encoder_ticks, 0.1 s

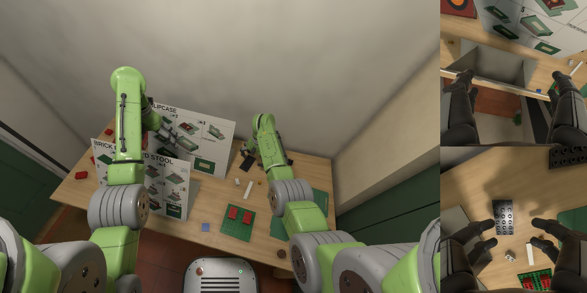R joints -4 17 32 38 147 106 -85, 584 -165 69, 0 0 -100, -57 -82 0, 58, tips 18 -37 138, 18 37 137, -18 36 137, -18 -37 137. L joints 5 -8 88 35 67 -156 152, 518 234 303, 0 0 -100, -1 -100 0, 126, tips 18 74 147, 18 -74 147, -18 -74 147, -18 74 147. Torso joints 826. Base. Head 0 55. Camera 104 0 863, 57 0 -82, 0 -100 0
2006,2245,2416,2477,3717,3251,1078,58,18,-37,138,18,37,137,-18,36,137,-18,-37,137,2103,1957,3054,2450,2815,269,3778,126,18,74,147,18,-74,147,-18,-74,147,-18,74,147,826,0,0,2048,2048,2674

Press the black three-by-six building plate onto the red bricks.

2006,2247,2415,2475,3717,3251,1078,58,18,-37,138,18,37,137,-18,37,137,-18,-37,137,2103,1958,3054,2449,2815,269,3778,126,18,74,147,18,-74,147,-18,-74,147,-18,74,147,826,0,0,2048,2049,2674
